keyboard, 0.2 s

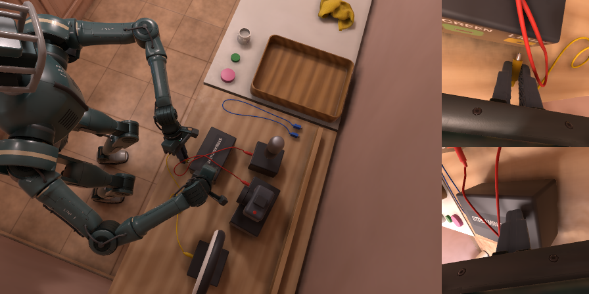R 27 1081 276, 26 81 53, -34 59 -73, 0. L -80 1131 340, 25 84 -47, -49 -31 -82, 11. Base. Camera 1171, 5 94 33, 100 -5 0

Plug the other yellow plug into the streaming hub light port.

L> d1 r1 i1 j3 x11
